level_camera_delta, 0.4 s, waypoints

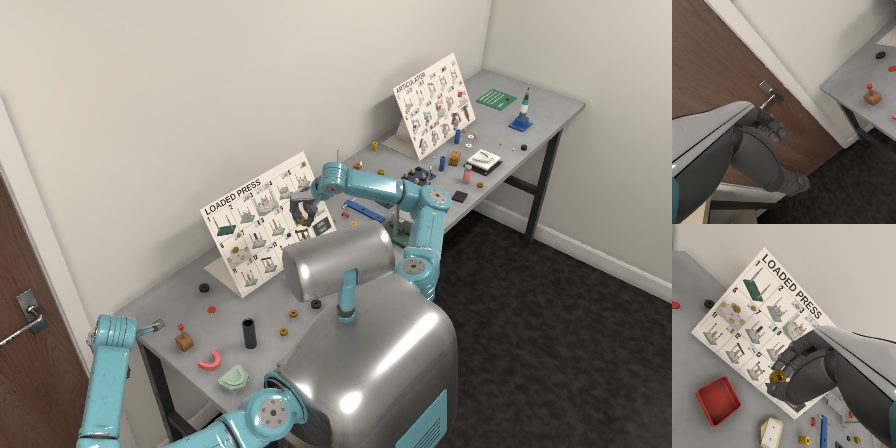R -96 1158 1389, 0 100 1, -75 0 66, 16, tips 15 31 124, 24 62 125, 6 62 125. L -480 1092 832, 0 100 1, 75 0 -66, 63, tips 15 -7 125, 21 -85 125, 4 -86 125. Base. Camera 1388, 0 64 76, 100 0 0

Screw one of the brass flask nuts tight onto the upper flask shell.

R501500501500500500485t501509498i500497499m500495498 L501499501500500500501t500499500i500500500m500500500 B487426501
